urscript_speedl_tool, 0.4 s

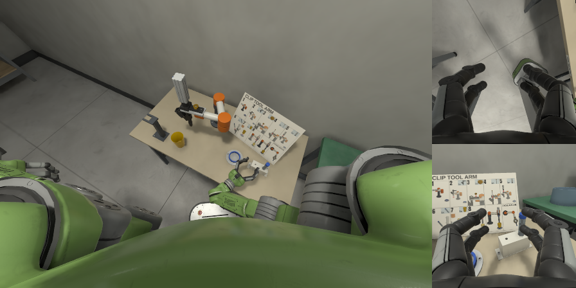R 198 767 263, 76 -1 64, 64 1 -76, 60, tips 18 -37 146, 18 38 146, -18 37 147, -18 -38 147. L -630 531 119, 0 100 1, 85 0 52, 65, tips 18 40 146, 18 -40 146, -18 -40 146, -18 40 146. Base. Camera 1650, 0 89 46, 100 0 0

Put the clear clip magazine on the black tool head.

speedl(in_tool([-0.003, -0.003, 0.007, 0.00, 0.00, 0.00]), a=5) # right
rq_move(134) # right
set_thumb([0.000, 0.000, 0.000]) # right
set_index([0.000, 0.000, 0.000]) # right
set_middle([0.000, 0.000, 0.000]) # right
set_ring([0.000, 0.000, 0.000]) # right
speedl(in_tool([0.005, 0.007, 0.000, 0.00, 0.00, 0.00]), a=5) # left
rq_move(123) # left
set_thumb([0.000, 0.000, 0.000]) # left
set_index([0.000, 0.000, 0.000]) # left
set_middle([0.000, 0.000, 0.000]) # left
set_ring([0.000, 0.000, 0.000]) # left
set_base([0.046, -0.036, -0.349])
